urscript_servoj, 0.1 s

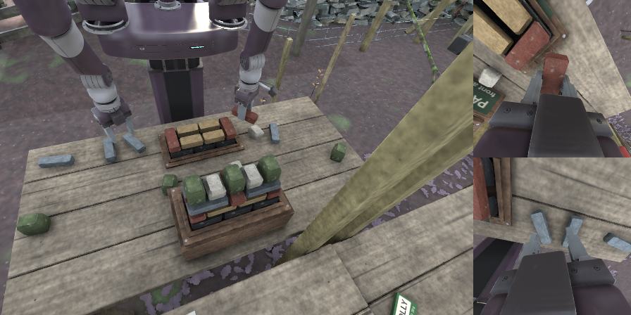R joints 8 47 31 126 0 -24 -40, 262 -215 897, 1 0 -100, 54 -84 0, 55. L joints 12 19 67 108 2 -14 -149, 236 229 907, -1 1 -100, -71 71 1, 39. Torso joints 852. Base. Camera 877 -15 1513, -57 21 -79, 24 97 8
servoj([0.1350, 0.8214, 0.5430, 2.1945, -0.0067, -0.4239, -0.7003]) # right
rq_move(106) # right
servoj([0.2173, 0.3341, 1.1667, 1.8894, 0.0337, -0.2440, -2.6059]) # left
rq_move(150) # left
set_torso([0.852])
set_base([0.000, 0.000, 0.0000])

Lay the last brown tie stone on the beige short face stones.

servoj([0.2912, 0.8537, 0.5453, 2.1571, 0.0077, -0.4133, -0.7038]) # right
servoj([-0.0143, 0.3174, 1.1526, 1.9019, -0.0007, -0.2274, -2.4979]) # left
rq_move(176) # left
